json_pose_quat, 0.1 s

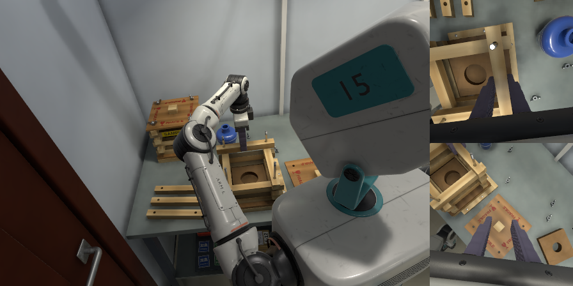R 378 -207 270, 36 13 -92, 34 -94 0, 40. L 538 30 165, 0 -1 -100, 94 -35 0, 25. Base. Camera -154 321 846, 73 -19 -66, -37 -92 -14
{"right": {"position": [0.378, -0.207, 0.270], "rotation": [0.033, -0.966, -0.170, -0.193], "gripper": 0.040}, "left": {"position": [0.538, 0.030, 0.165], "rotation": [0.003, 0.822, 0.570, -0.004], "gripper": 0.025}, "base": [0.000, 0.000, 0.000]}

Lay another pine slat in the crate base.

{"left": {"rotation": [0.003, 0.822, 0.569, -0.003], "gripper": 0.040}}
